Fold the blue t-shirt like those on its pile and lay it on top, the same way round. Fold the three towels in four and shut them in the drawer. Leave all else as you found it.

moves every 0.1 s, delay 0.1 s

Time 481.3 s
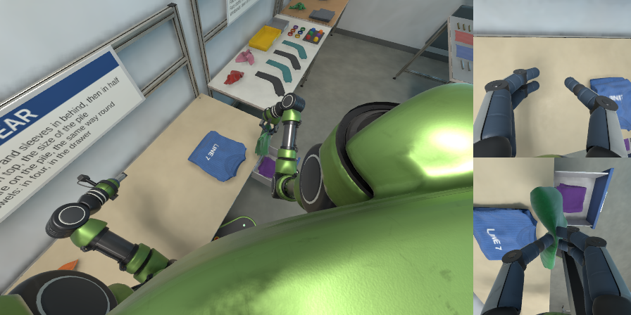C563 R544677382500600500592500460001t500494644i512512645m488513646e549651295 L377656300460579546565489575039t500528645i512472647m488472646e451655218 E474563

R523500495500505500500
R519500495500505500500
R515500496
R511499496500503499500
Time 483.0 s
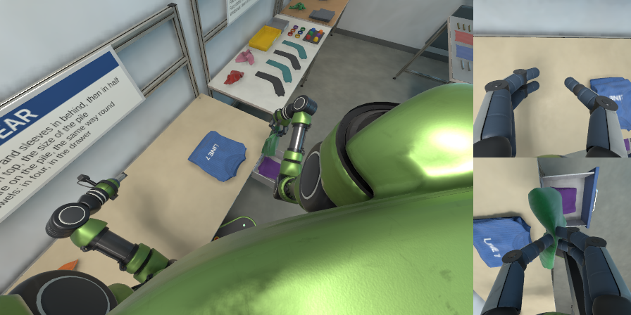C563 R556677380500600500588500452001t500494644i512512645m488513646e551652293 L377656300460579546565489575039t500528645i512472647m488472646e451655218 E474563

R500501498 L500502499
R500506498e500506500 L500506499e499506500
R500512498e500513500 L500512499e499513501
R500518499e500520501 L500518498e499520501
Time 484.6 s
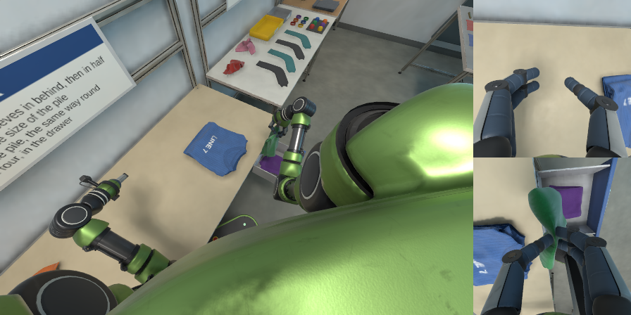C563 R555679380500600500588500452001t500494644i512512645m488513646e551651292 L377658300460579546565489575039t500528645i512472647m488472646e451654217 E474563

R500526498e500527500 L500526499e499527500
R500526499e500527500 L500526499e499527500
R500526499e500527501 L500526499e500527500
R500525499e500527501 L500526498e499527500
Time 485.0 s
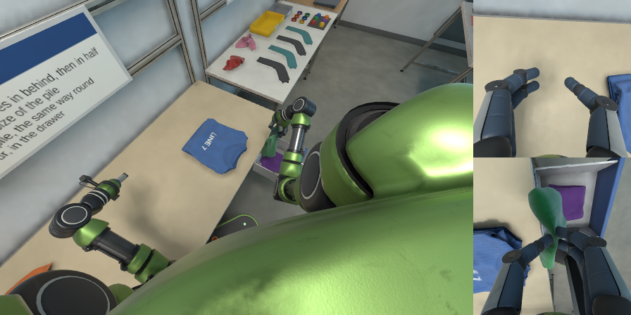C563 R555679380500600500588500452001t500494644i512512645m488513646e551651292 L376658300460579546565489575039t500528645i512472647m488472646e451654218 E474563

R500525499e500527501 L500526498e499527500
R500525499e500527501 L500526498e499527501
R500526499e500527500 L500526499e499527500
R500526499e500527500 L500526499e499527500
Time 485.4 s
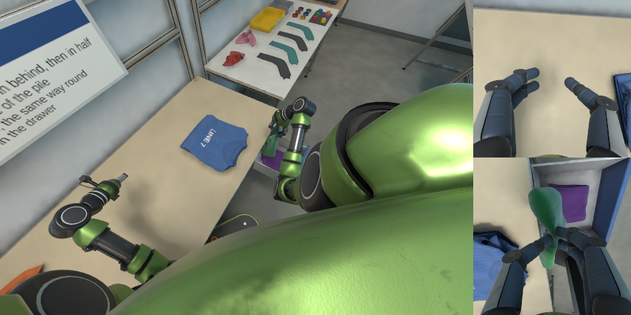C563 R555679380500600500588500452001t500494644i512512645m488513646e551651292 L376658300460579546565489575039t500528645i512472647m488472646e451654218 E474563

R500524499e500527501 L500524499e498527501
R500519499e501526503 L500520499e497527502
R500513499e501520502 L500514499e497520502
hold
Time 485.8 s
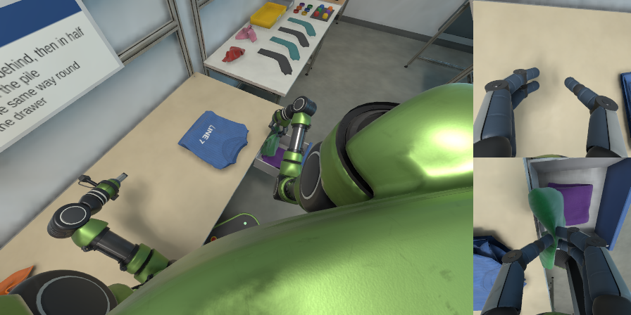C563 R555678380500600500588500452001t500494644i512512645m488513646e551651293 L376657300460579546565489576039t500528645i512472647m488472646e451654218 E474563

hold
hold
hold
hold
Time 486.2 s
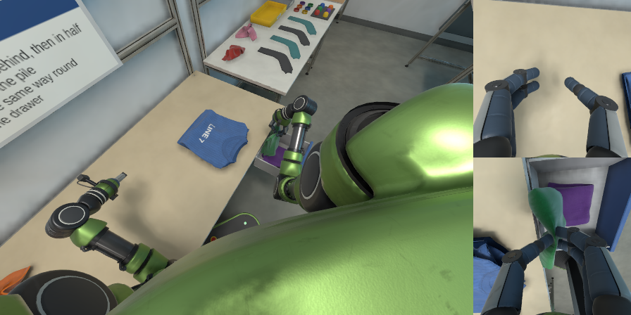C563 R555677380500600500588500452001t500494644i512512645m488513646e551652293 L376656300460579546565489575039t500528645i512472647m488472646e450655218 E474563

hold
hold
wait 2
R499500500
R497501501
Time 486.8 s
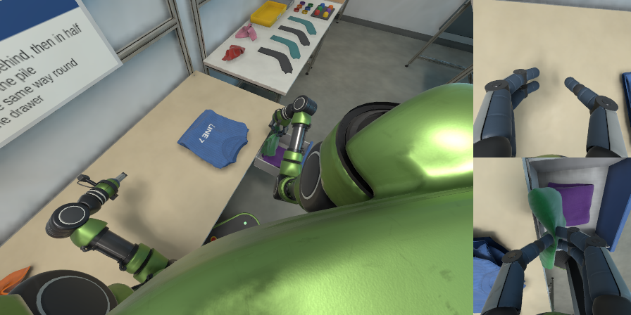C563 R555677380500600500588500452001t500494644i512512645m488513646e551652293 L376656300460579546565489575039t500528645i512472647m488472646e451655218 E474563

R494502503
R491503504
R488506505
R487510506
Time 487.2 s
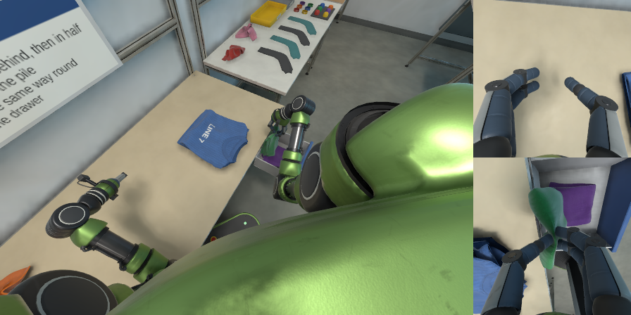C563 R554678381500600500588500452001t500494644i512512645m488513646e551652293 L376656300460579546565489575039t500528645i512472647m488472646e451655218 E474563

R489515505
R492518504
R495521501
R499521499
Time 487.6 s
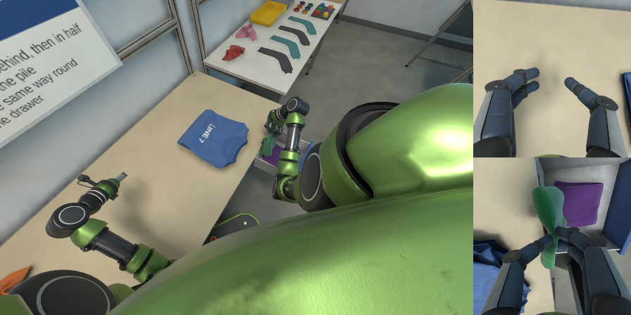C563 R550682383500600499588500452001t500494644i512512645m488513646e550652293 L376656300460579546565489575039t500528645i512472647m488472646e451655218 E474563

R504519496
R510516493501501500500
R515514491
R517512490
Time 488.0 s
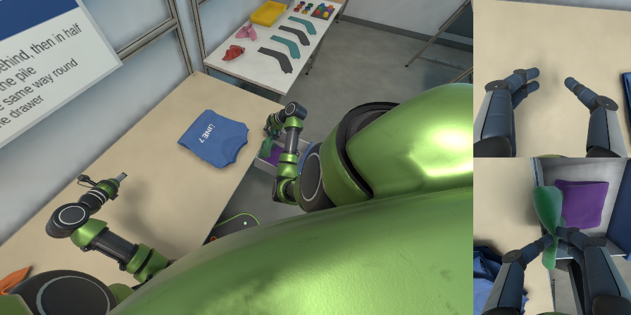C563 R551689382500600500587500452001t500494644i512512645m488513646e550652291 L376656300460579546565489575039t500528645i512472647m488472646e451655218 E474563

R517512490
R517512489500500500500
R517513490
R517513490
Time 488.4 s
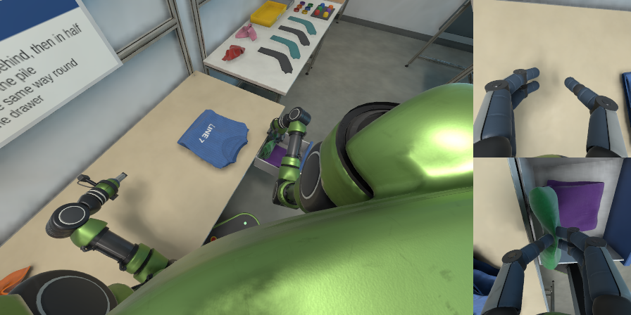C563 R556693379500600500587500451001t500494644i512512645m488513646e550653288 L376656300460579546565489575039t500528645i512472647m488472646e451655218 E474563

R517513490
R517513489
R517513489
R517513489
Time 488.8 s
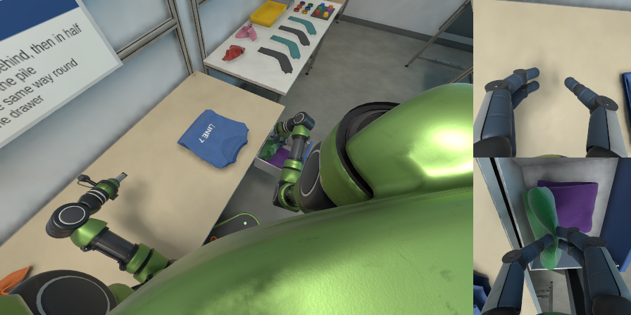C563 R562698376500600500587500451001t500494644i512512645m488513646e551653286 L376656300460579546565489575039t500528645i512472647m488472646e451655218 E474563

R517513490
R516513490
R516513491
R516514491
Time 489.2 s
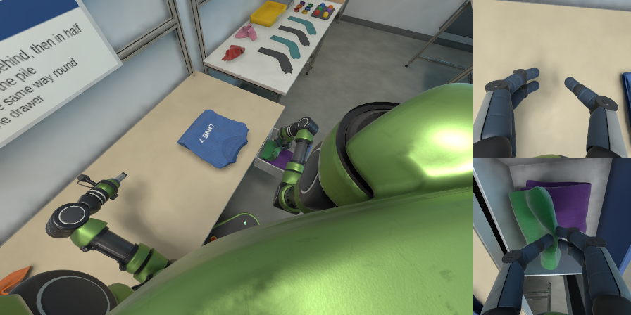C563 R567703373500600500587500451001t500494644i512512645m488513646e551654284 L376656300460579546565489575039t500528645i512472647m488472646e451655218 E474563

R516514490
R516514490
R515515490
R515515490
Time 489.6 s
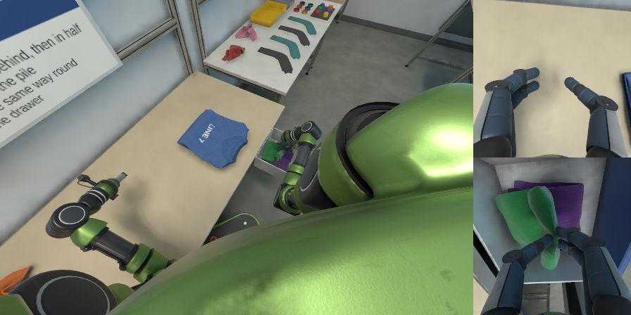C563 R573707370500600500587501451001t500494644i512512645m488513646e552654283 L376656300460579546565489575039t500528645i512472647m488472646e450655218 E474563

R515515491
R515515491
R515516491
R515516491
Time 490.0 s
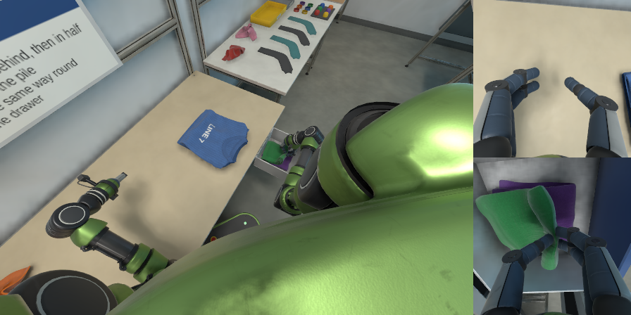C563 R578713367500600500587501451001t500494644i512512645m488513646e552654283 L376656300460579546565489575039t500528645i512472647m488472646e450655218 E474563

R514516491
R514516491
R513516492
R512516492
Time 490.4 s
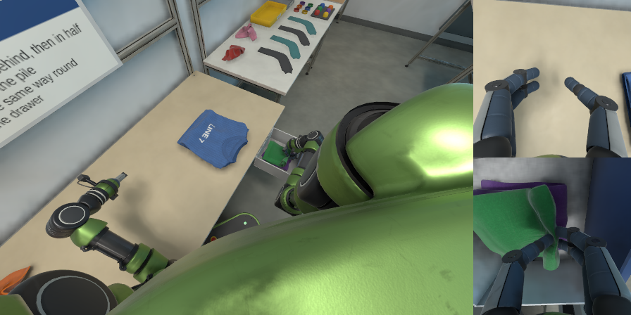C563 R582718365499600500587501451001t500494644i512512645m488513646e553654283 L376656300460579546565489575039t500528645i512472647m488472646e450655218 E474563

R510514494
R509512495
R506509496
R504506497
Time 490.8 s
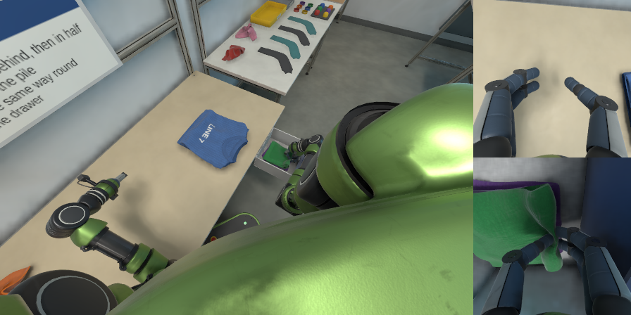C563 R586723363499600500587501451001t500494644i512512645m488513646e554654283 L376656300460579546565489575039t500528645i512472647m488472646e450655218 E474563

R503504498
hold
R501500499
hold
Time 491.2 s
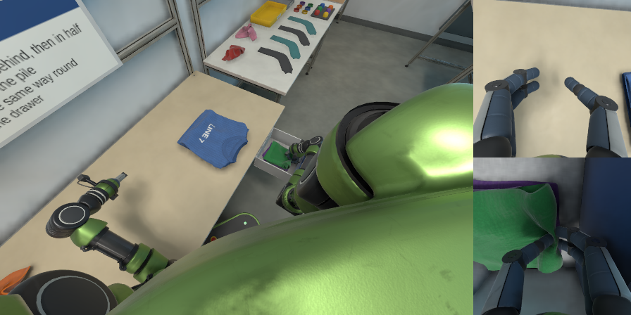C563 R587725362500600500587501451001t500494644i512512645m488513646e555653283 L376656300460579546565489575039t500528645i512472647m488472646e450655218 E474563

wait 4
Rt500528481i500477488m500476487
R501500499t500516490i500486494m500485493
Rt500497499i500500499m500499498
R500500499t500485502i500508501m500507500
R499499500t500485502i500509501m500508500
R498499500t500486502i500508501m500508501
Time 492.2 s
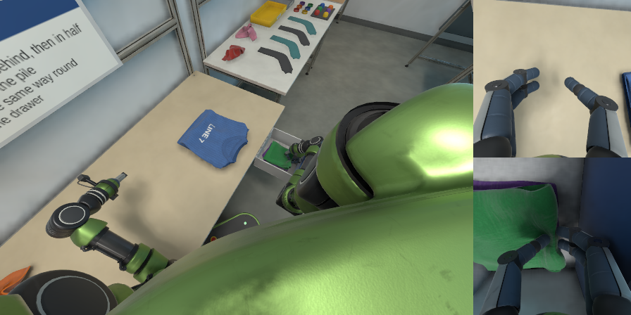C563 R587725362500600500587500451014t500485644i512516646m488516646e555653283 L376656300460579546565489575039t500528645i512472647m488472646e450655218 E474563

R498498500t500494501i500504501m500505501
R499497500i500501500
R499494499i500499500
R499490499t500503499i500497499m500498499
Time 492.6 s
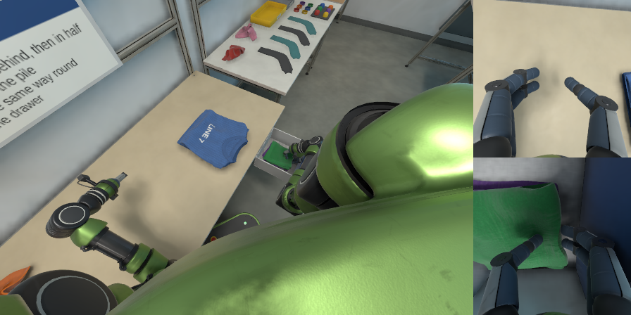C563 R587725362500600500587500451028t500477646i512521647m488522647e555653283 L376656300460579546565489575039t500528645i512472647m488472646e450655218 E474563

R499484499t500507498i500495499m500495499
R499477500t500501500i500500501m500499500
R498468501i500501501
R496461502
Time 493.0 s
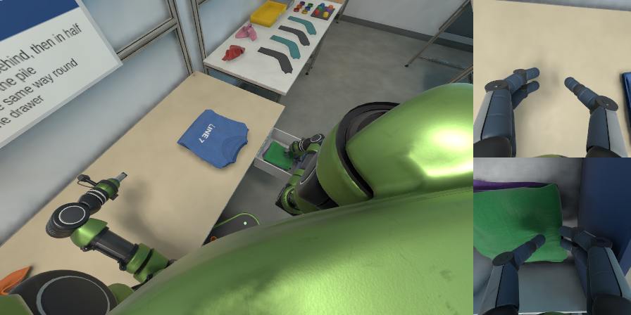C563 R587719362500600500587500451022t500480645i512519647m488519646e554654283 L376656300460579546565489575039t500528645i512472647m488472646e450655218 E474563

R494455502
R492451503
R489449503
R487449503
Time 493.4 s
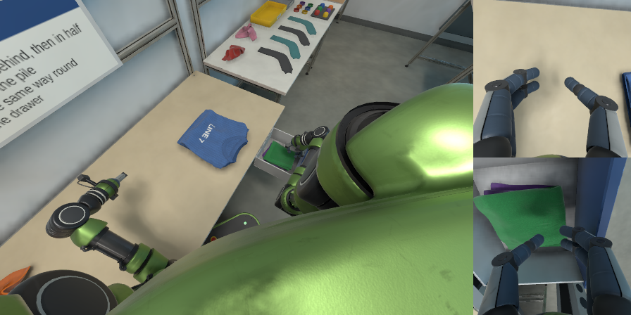C563 R585705363500600500587500451024t500478646i512520647m488520647e553654282 L376656300460579546565489575039t500528645i512472647m488472646e450655218 E474563

R485451501
R484455500
R485462499
R487470498
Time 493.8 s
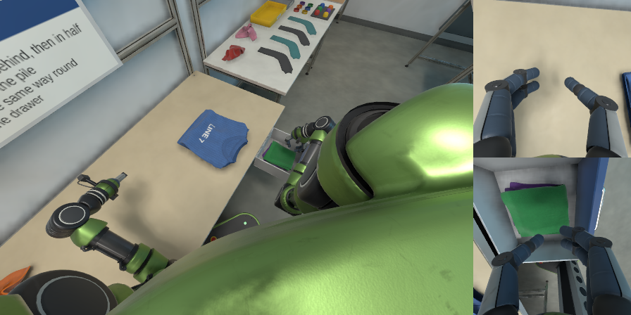C563 R580689364500600500587500451024t500478646i512520647m488520647e553654283 L376656300460579546565489575039t500528645i512472647m488472646e450655218 E474563

R491481497
R495490498
R498496498
hold
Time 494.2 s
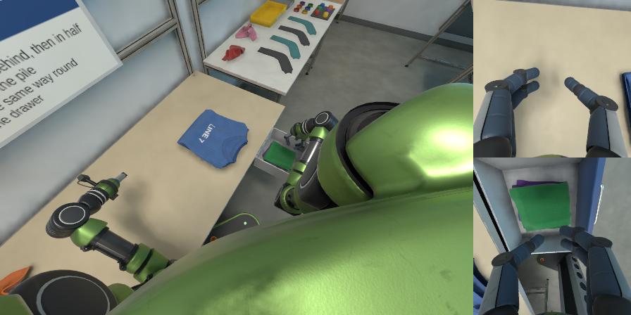C563 R577683364500600500587500451024t500478646i512520647m488520647e553654283 L376656300460579546565489575039t500528645i512472647m488472646e451655218 E474563

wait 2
R500497499 L500497499
R500492499e500492501 L500492499e500493500
R500483499e500483501 L500483499e500484500
R500474499e500476501 L500474499e499476500
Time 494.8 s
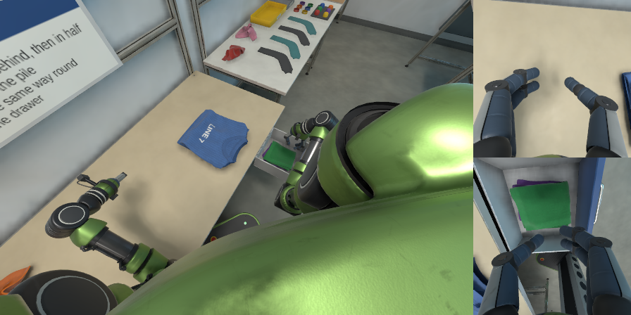C563 R577682364500600500587500451024t500478646i512520647m488520647e553654283 L376656300460579546565489575039t500528645i512472647m488472646e450655218 E474563

R500467499e501473502 L500467499e497473502
R500467499e501472502 L500467499e497473502
R500470499e501472501 L500470499e499473501
R500472499e500473501 L500473499e500473500
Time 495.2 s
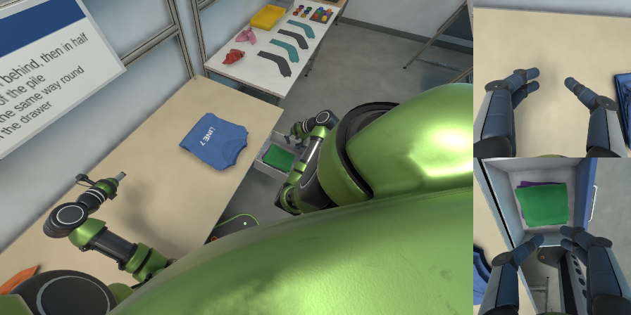C563 R577681364500600500587500451024t500478646i512520647m488520647e553654284 L376655300459579546565489575039t500528645i512472647m488472646e450655219 E474563

R500472499e500473501 L500473499e500473500
R500473499e500473500 L500474499e500473500
R500475499e500473500 L500476498e502473499
R500482499e499476499 L500482498e503475498
